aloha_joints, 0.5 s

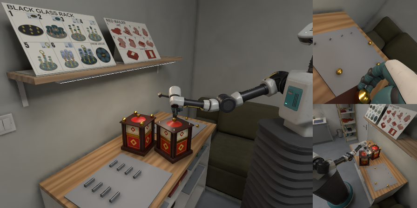R joints 62 2 37 -36 -108 101, 594 -355 238, 0 -1 -100, -35 -94 0, 23, tips 13 26 124, 24 64 126, 6 64 125, -10 42 56, -22 42 51. Torso joints 443. Base. Camera 790 782 724, -5 -94 -33, -100 6 0
[1.076, 0.030, 0.638, -0.632, -1.880, 1.759, 0.24, 0.013, 0.026, 0.124, 0.024, 0.064, 0.126, 0.006, 0.064, 0.125, -0.010, 0.042, 0.056, -0.022, 0.042, 0.051, 0.443, 0.000, 0.000, 0.000]

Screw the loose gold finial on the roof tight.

[0.771, 0.070, 1.251, -0.510, -1.667, 0.928, 0.29, 0.014, 0.024, 0.124, 0.024, 0.069, 0.126, 0.006, 0.069, 0.125, -0.010, 0.041, 0.062, -0.022, 0.040, 0.055, 0.443, 0.000, 0.000, 0.000]
